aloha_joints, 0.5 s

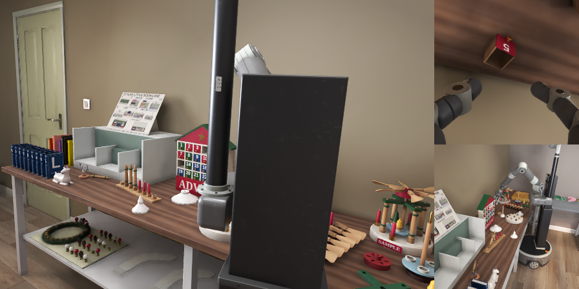R joints -40 47 -55 120 -72 -42 16, 640 -42 139, 45 2 -89, -3 100 0, 61, tips 0 -43 176, 30 125 157, 0 41 178, -30 122 159. Torso joints 795. Base. Camera -684 -17 517, 95 27 -16, 28 -96 5
[-0.700, 0.826, -0.966, 2.099, -1.251, -0.725, 0.276, 0.40, 0.000, -0.043, 0.176, 0.030, 0.125, 0.157, 0.000, 0.041, 0.178, -0.030, 0.122, 0.159, 0.795, 0.000, 0.000, 0.000]

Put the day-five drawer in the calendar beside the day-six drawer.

[-0.837, 0.884, -0.970, 2.190, -0.906, -0.545, 0.224, 0.40, 0.000, -0.044, 0.176, 0.030, 0.125, 0.157, 0.000, 0.041, 0.178, -0.030, 0.126, 0.156, 0.794, 0.000, 0.000, 0.000]
